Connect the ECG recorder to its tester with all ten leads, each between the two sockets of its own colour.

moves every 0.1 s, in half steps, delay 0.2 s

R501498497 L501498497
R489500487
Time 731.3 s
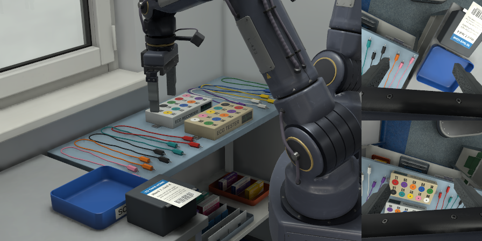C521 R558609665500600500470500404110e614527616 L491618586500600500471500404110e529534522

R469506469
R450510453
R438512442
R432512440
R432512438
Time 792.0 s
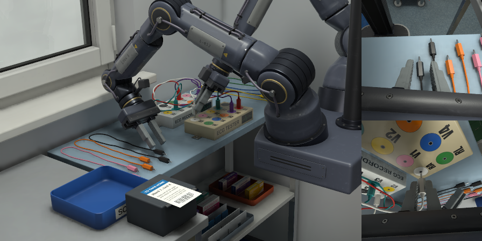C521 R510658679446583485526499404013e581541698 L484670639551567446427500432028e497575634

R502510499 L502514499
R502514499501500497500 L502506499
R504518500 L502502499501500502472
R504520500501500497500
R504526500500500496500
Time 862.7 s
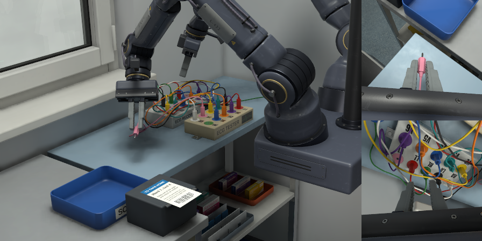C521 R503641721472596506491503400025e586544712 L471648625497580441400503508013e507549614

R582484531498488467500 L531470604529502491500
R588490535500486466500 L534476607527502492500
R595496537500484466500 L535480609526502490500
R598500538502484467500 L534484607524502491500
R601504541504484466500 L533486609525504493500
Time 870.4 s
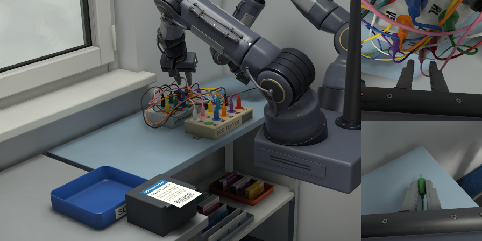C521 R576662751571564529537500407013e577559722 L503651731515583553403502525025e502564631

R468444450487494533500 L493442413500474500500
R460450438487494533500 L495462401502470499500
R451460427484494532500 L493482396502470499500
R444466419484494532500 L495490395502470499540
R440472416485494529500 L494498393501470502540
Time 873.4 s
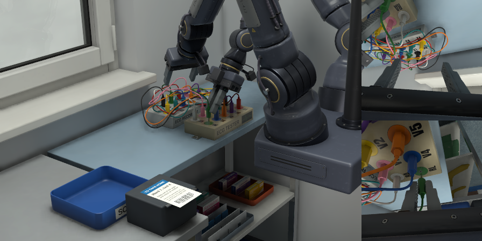C521 R521657671454583467559500419013e587547717 L499632673477581554408500461070e534529591

R502510499
R502512499
R503514501502500499500
R503518501503500497500
R504522500
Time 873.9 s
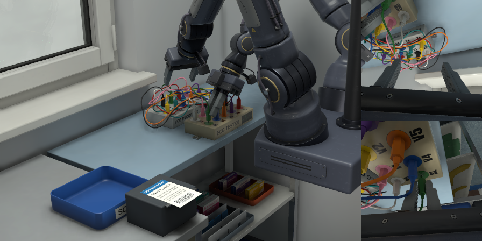C521 R521660671454582467559500419013e585548716 L499632673477581554408500461070e534529591

R505526502502500495500
R505528502
R505528502
hold
R505522502502502495512
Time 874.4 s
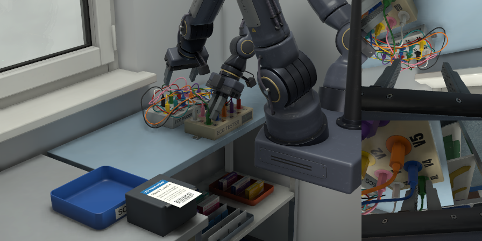C521 R520662671454582467559500419014e583549716 L499632673477581554408500461070e534529591

R504512500501502497500
R502504499499500498500
R502502499
hold
hold
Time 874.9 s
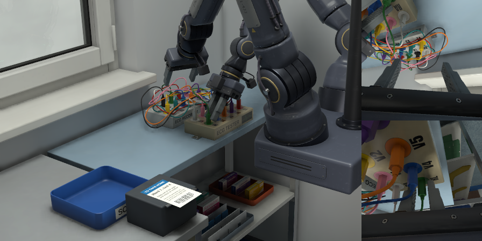C521 R520663671454582466559500419025e583550717 L499633673477581554408500461070e534529591

hold
hold
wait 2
R508466503
R514432510501502502500
R520408518501506502500
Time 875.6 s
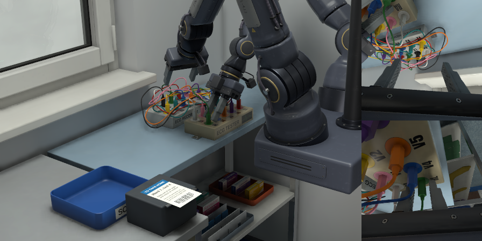C521 R521662671455583467559500419025e585548717 L499632673477581554408500461070e534529591

R523404526498510501500
R524414547498522501500
R529428564500530500500
R531450576500536500500
R529470583498538501500
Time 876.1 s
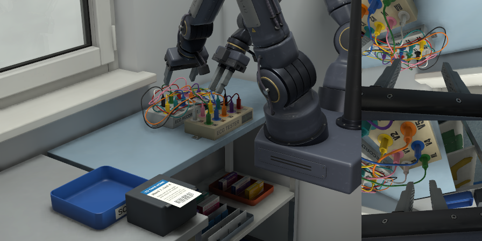C521 R526639680450582473548500412026e612536716 L499632673477581554408500461070e534529591

R526484586498538501500
R526490591501538502540
R526496584501538502540
R526498584500540500540
R522498575500536500540
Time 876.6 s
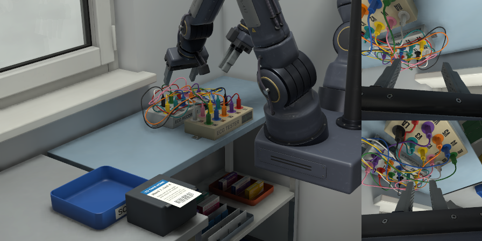C521 R533632703443582491515500401026e626532711 L499632673477581554408500461070e534529591

R518498566503534501540
R514500548503528501534
R509500531501520502500
R506500515500510500500
hold
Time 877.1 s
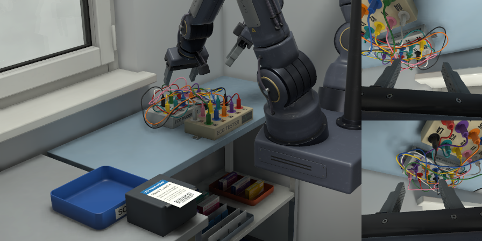C521 R538632720442581509484500401066e627529706 L499632673477581554408500461070e534529591

hold
hold
hold
hold
hold
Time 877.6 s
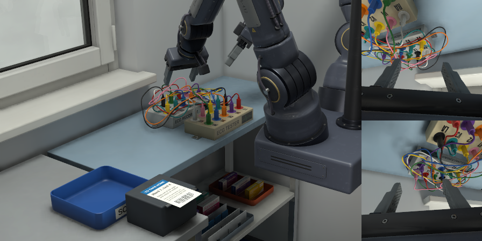C521 R538633722443581511482500402071e626529706 L499632673477581554408500461070e534529591

hold
hold
hold
hold
hold
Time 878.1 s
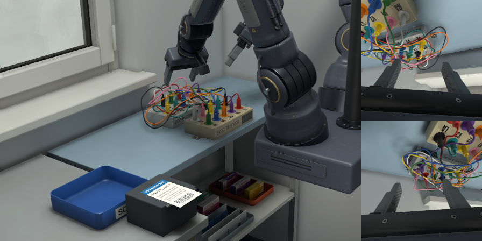C521 R538633722443581511482500402071e626529706 L499632673477581554408500461070e534529591

done
